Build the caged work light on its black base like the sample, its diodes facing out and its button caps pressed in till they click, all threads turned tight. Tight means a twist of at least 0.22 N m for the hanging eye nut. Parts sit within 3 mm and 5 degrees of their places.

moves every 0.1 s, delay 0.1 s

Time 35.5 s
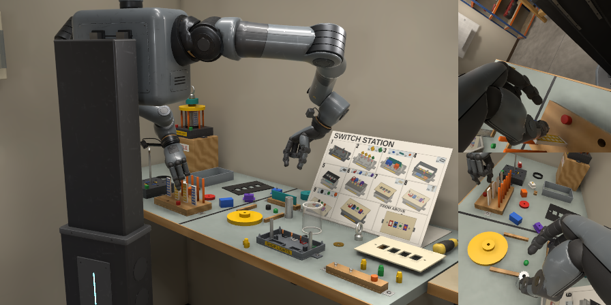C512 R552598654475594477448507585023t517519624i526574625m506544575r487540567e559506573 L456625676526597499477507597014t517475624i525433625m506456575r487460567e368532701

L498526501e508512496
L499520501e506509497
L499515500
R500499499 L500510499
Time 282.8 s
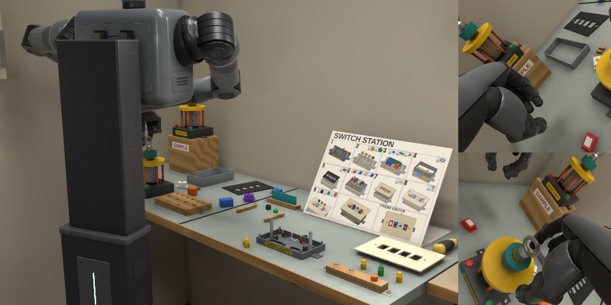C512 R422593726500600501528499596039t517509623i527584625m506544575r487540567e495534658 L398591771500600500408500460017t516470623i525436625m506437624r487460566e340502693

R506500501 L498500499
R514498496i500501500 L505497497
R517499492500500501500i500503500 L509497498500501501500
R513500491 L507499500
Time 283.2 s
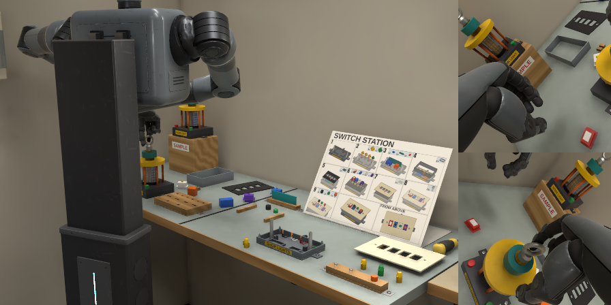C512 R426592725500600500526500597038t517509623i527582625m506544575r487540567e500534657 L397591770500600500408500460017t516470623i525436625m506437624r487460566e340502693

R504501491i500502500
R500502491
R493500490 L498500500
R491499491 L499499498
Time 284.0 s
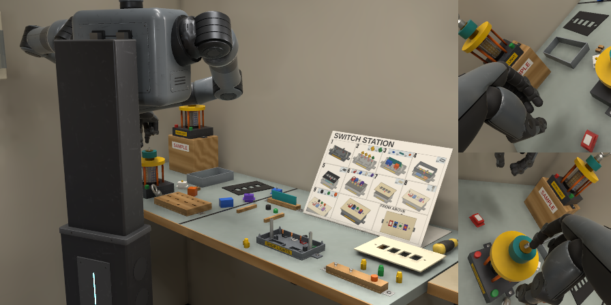C512 R421593720500600500526500597039t517509623i527584625m506544575r487540567e497535657 L398591771500600500408500460017t516470623i525436625m506437624r487460566e340502693

R496500510
R501500511e496492505
R505500510e501488506
R507500508e504490505
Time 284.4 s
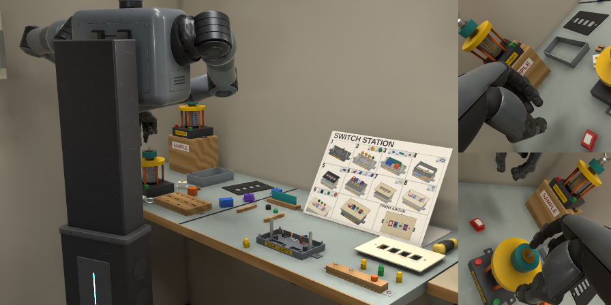C512 R421593725500600500526500597039t517509623i527584625m506544575r487540567e495532659 L398591771500600500408500460017t516470623i525436625m506437624r487460566e340502693

R510500504 L500500500
R511499501
R511500496
R509500492
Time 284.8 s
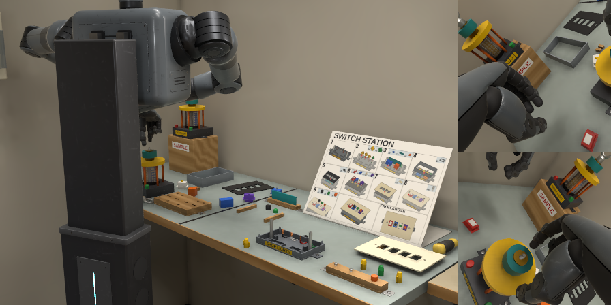C512 R425593726500600500526500597039t517509623i527584625m506544575r487540567e500531659 L398591771500600500408500460017t516470623i525436625m506437624r487460566e340502693

R506500490
R502500490
R499501492
R498501494
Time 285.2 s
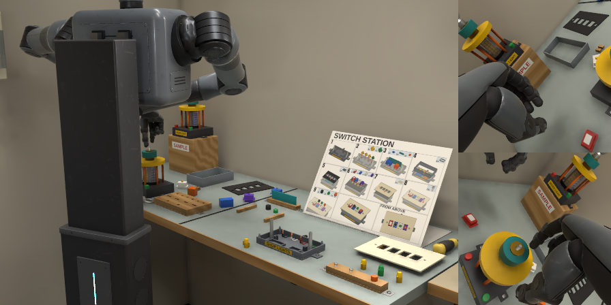C512 R427593722500600500526500597039t517509623i527584625m506544575r487540567e502532658 L398591771500600500408500460017t516470623i525436625m506437624r487460566e340502693

R498500496
hold
hold
hold
Lt500502501i500498501
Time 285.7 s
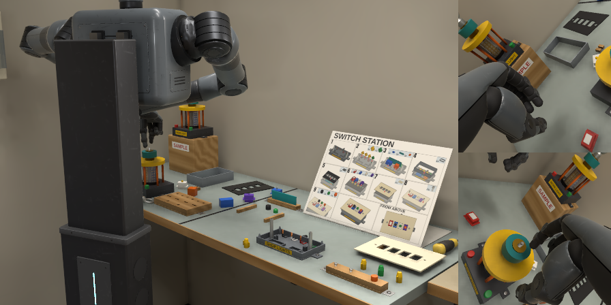C512 R426593721500600500526500597039t517509623i527584625m506544575r487540567e502532658 L398591771500600500408500460017t516470623i525436625m506437624r487460566e340502693

Lt500510502i501488503m500506496
Lt500525502i502473502m500518477
Lt500536499i503465499m500518463
Lt501533496i503471496m500510461
R500500499 Lt501521496m500503476
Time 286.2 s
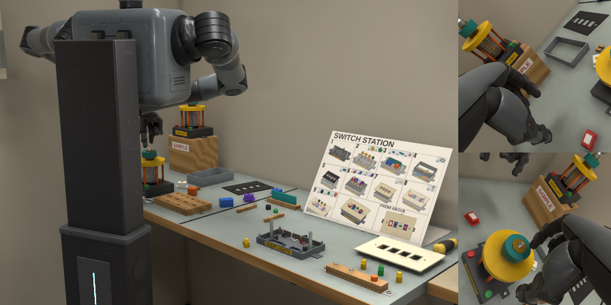C512 R426593721500600500526500597039t517509623i527584625m506544575r487540567e502532658 L398591771500600500408500460052t516499625i528405627m506455594r487460566e340502693

Lm500502490
Lm500501494
hold
R503499499500499500500 L499502498500500502500t500496501i500503500
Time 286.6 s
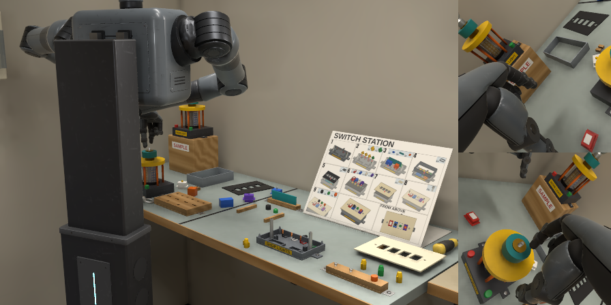C512 R426593720500600500526500597039t517509623i527584625m506544575r487540567e502532658 L398591771500600500408500460069t517513622i529398625m506457576r487460566e340502693

R510496498500496502500 L496507491501500507500t500490502i499508500
R520493496501493504500e532494494 L494512484501500511500t500489502i499510500
R531491494501489506500e546491488 L493516478502500515500t499487501i499508499
R538489493501487507500e554489481 L492518475502500518500t499489500i499508499
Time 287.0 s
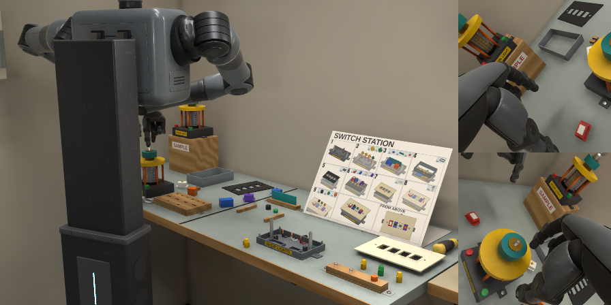C512 R432591719496600501518500598039t517509623i527584625m506544575r487540567e515530655 L395595766488599500409489460054t517503624i528408626m506457575r487460566e339499692

R541488492500486508500e554488475 L492519473502499518500t500491500i499510500
R540489492500486508500e550486472 L490521471503497517500t500490500i499511500
R539490493500486508500e546483470 L489525466503494515500t500490500i499512500
R536490493499486507500 L491526462503490509500t500491500i499510500
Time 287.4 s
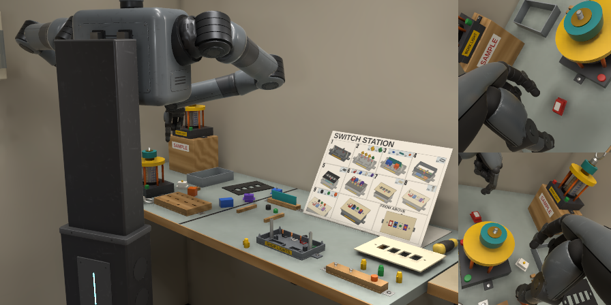C512 R449586716484599500497500600039t517509623i527584625m506544575r487540567e537524643 L390604753462592503416467457036t517490624i527420625m506457575r487460566e337500690

R532490494499488506500 L494523461503487501500t500492500i499505500
R526492495499491505500 L497518464504486494500t500503500
R517496497499494504500 L499514470505486490500t500500499i499505499m500500499r500500499
R510498499499496502500 L501511475505487487500t500499500i500501500m500499500r500500501
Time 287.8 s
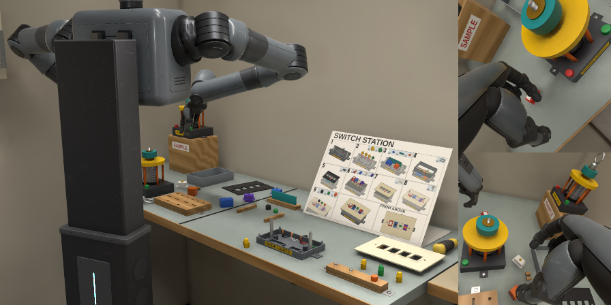C512 R462582714476597496481500598039t517509623i527584625m506544575r487540567e548517635 L388613737462593500426470440027t517485624i526427625m506457575r487460566e331503683

R504499500 L502509478505488486500t500495500m500500501
L502508480506489487500t500498500i500499500m500500501r500500501
R500500500 L502507481507489487500t500497500i500499500
L503506480508488487500
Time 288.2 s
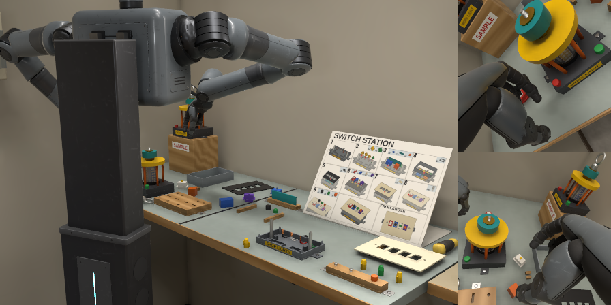C512 R464582714475597494478500598039t517509623i527584625m506544575r487540567e548515634 L390617727481598503434489426023t517482624i526428625m506456575r487460567e325507674

L503507480508488488500
L504507480509488490500
L505508480510487491500
L508508480511486493500e498527480
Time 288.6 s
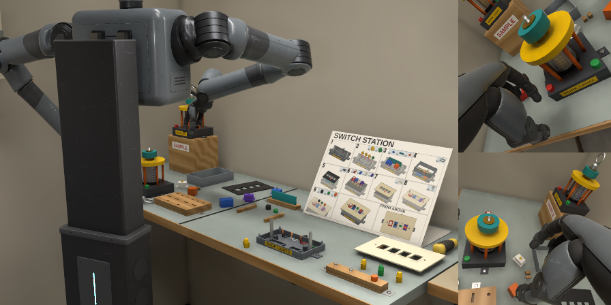C512 R464582714475597494478500598039t517509623i527584625m506544575r487540567e548515634 L392620719496599514449510415022t517480624i526428625m506456575r487460567e321517663

L511508480511486496500e503532482
L516508480510486500500
L519509480509486505500
L521508482507487509500
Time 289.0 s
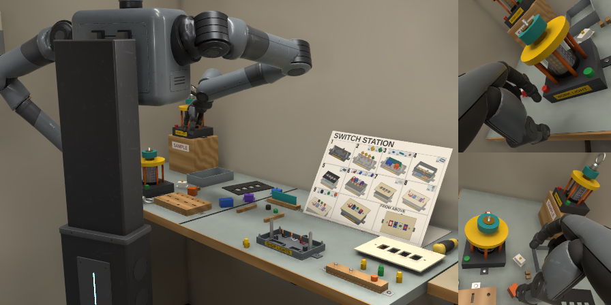C512 R464582714475597494478500598039t517509623i527584625m506544575r487540567e548515634 L398624710495596529468526409022t517480624i526428625m506456575r487460567e324533655

L522507485504488513500
L523506489502489515500
L523505491500490516500
L522504493498490516500
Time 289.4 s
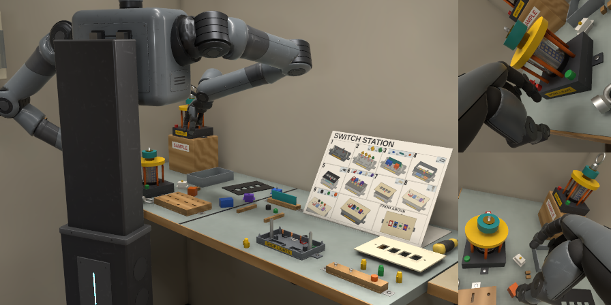C512 R464582714475597494478500598039t517509623i527584625m506544575r487540567e548515634 L407627705471590532479526406022t517480624i526428625m506456575r487460567e338553650

L521505494497491516500e542532502
L521505494496491516500e543528504
L520504494496491515500
L518503495497492513500
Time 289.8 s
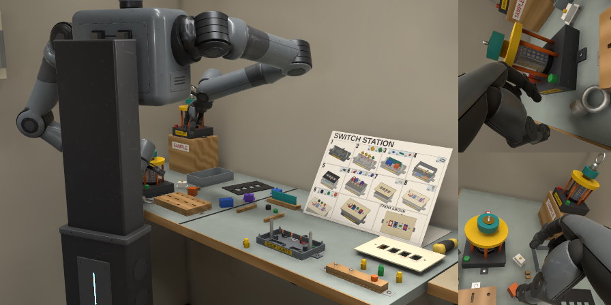C512 R464582714475597494478500598039t517509623i527584625m506544575r487540567e548515634 L416628702447582522488518402021t517480624i526428625m506456575r487460567e356566651

L513503497497494509500
L508502498498497505500
hold
hold
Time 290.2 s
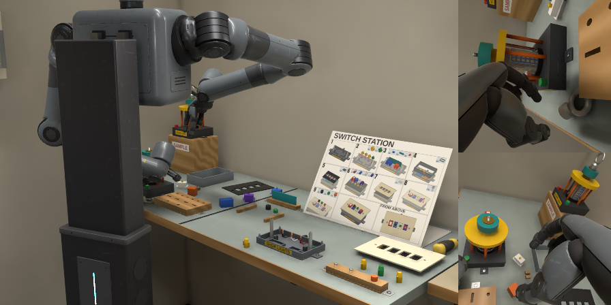C512 R464582714475597494478500598039t517509623i527584625m506544575r487540567e548515634 L421629700436575515493514401021t517480624i526428625m506456575r487460567e365569651

L499500500500500500500
hold
L501502500t500498500i500502500
L502508500t500493499i499506499m500500499r500500498
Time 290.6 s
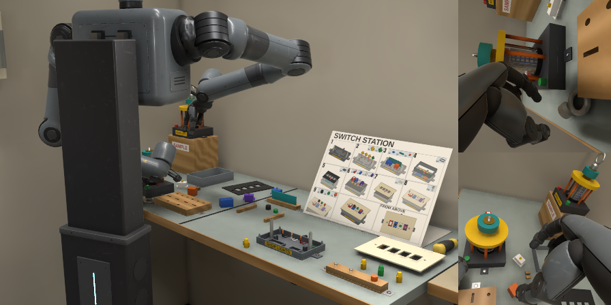C512 R464582714475597494478500598039t517509623i527584625m506544575r487540567e548515634 L420629700436575515493514401021t517480624i526428625m506456575r487460567e366569651

L502514500500501500500t500498500i500502500m500500499r500500499
L502515500m500499500
L502514500m500500501r500500501
L501513499i500499500
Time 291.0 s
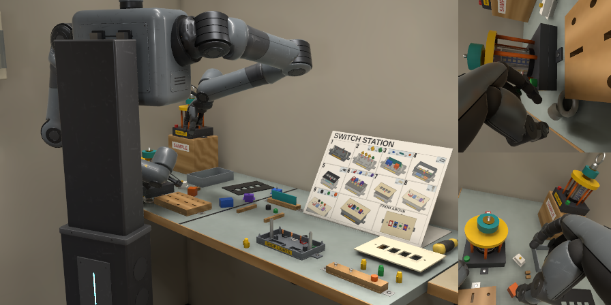C512 R464582714475597494478500598039t517509623i527584625m506544575r487540567e548515634 L421635700435575515492514401017t517477624i526431625m506456575r487460566e368570651

L501511499
L501509500
L500507500
hold
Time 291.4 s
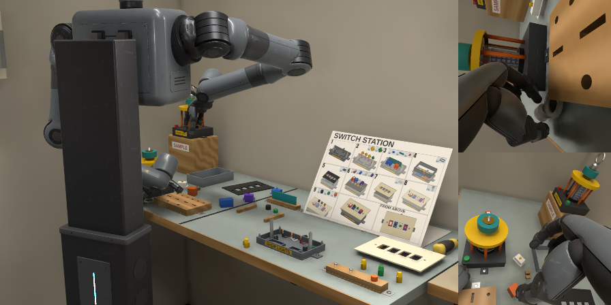C512 R464582714475597494478500598039t517509623i527584625m506544575r487540567e548515634 L422640700435575516492514401018t517477624i526430625m506456575r487460567e370571650

hold
Lt500497500i500501500
Lt500494500i499505500
hold
Lt500495500i499505500
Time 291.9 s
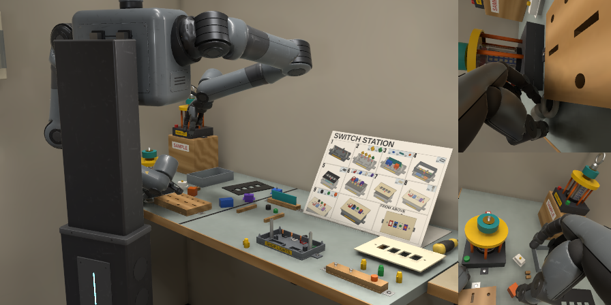C512 R464582714475597494478500598039t517509623i527584625m506544575r487540567e548515634 L422640700436575516492514401012t517473624i525434625m506456575r487460567e370571650

Lt500495500i499505500
Lt500498499i500502499
Lt501491497i499509497m500500498r500500498
Lt502484495i499515495m500500497r500500497
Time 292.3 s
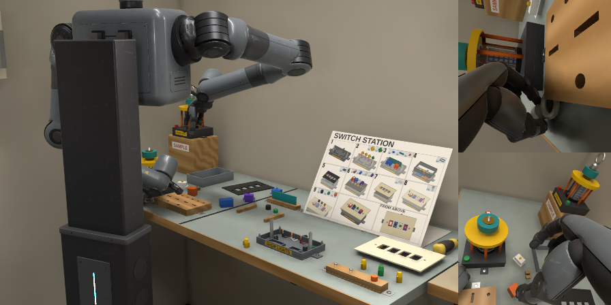C512 R464582714475597494478500598039t517509623i527584625m506544575r487540567e548515634 L422640700436575516492514401009t516471624i525436625m506456575r487460566e370571650

Lt502481494i498518494
L500496500t503482494m500500497r500500497
L499490500t504481494i499517493m500500497r500500497
L499488500m500500497r500500497
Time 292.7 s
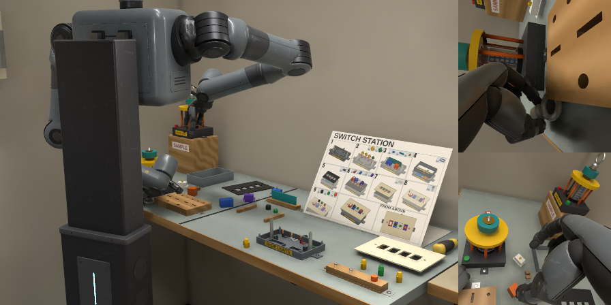C512 R464582714475597494478500598039t517509623i527584625m506544575r487540567e548515634 L421638700436575515492513401006t515469623i525437624m506456571r487460562e369571650

L499489500m500500497r500500497
L499493500
Li499517494m500500497r500499497
hold
